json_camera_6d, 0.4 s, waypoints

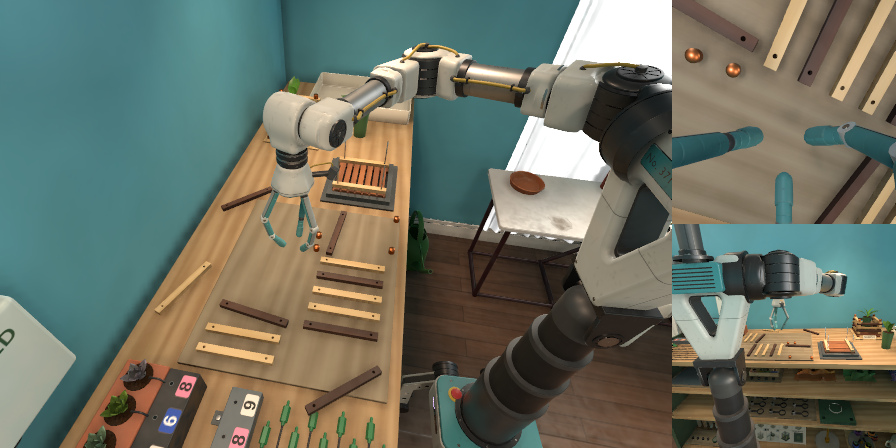R -93 38 815, -5 77 63, -26 60 -75, 39, tips 0 -27 199, 22 13 199, -22 13 199. Base. Camera 721, 3 -70 -71
{"arm": {"position": [-0.093, 0.038, 0.815], "rotation": [0.964, 0.200, -0.173, -0.261, 0.604, -0.753], "gripper": 0.039, "thumb": [0.000, -0.027, 0.199], "index": [0.022, 0.013, 0.199], "middle": [-0.022, 0.013, 0.199]}, "base": [0.000, 0.000, 0.000]}

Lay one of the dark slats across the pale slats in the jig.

{"arm": {"position": [-0.168, 0.161, 0.753], "rotation": [0.951, 0.240, -0.195, -0.307, 0.666, -0.680], "gripper": 0.040, "thumb": [0.000, -0.027, 0.199], "index": [0.022, 0.013, 0.200], "middle": [-0.023, 0.013, 0.199]}, "base": [0.000, 0.000, 0.000]}
